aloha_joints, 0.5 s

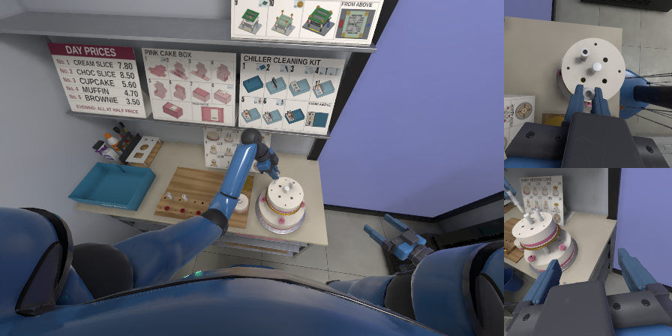R joints 78 -1 107 70 -111 -80, 331 -464 291, 81 42 -41, 46 -89 0, 94. L joints -22 27 94 32 -111 -65, 514 -73 317, -10 -49 -87, -98 19 0, 17. Torso joints 845. Base. Camera 103 4 940, 58 4 -82, 7 -100 0
[-0.376, 0.467, 1.635, 0.551, -1.941, -1.136, 0.18, 1.370, -0.010, 1.874, 1.225, -1.930, -1.405, 1.00, 0.845, 0.000, 0.000, 0.000]

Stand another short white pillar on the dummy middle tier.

[-0.424, 0.494, 1.507, 0.535, -1.854, -1.199, 0.00, 1.370, -0.009, 1.873, 1.225, -1.930, -1.405, 1.00, 0.845, 0.000, 0.000, 0.000]
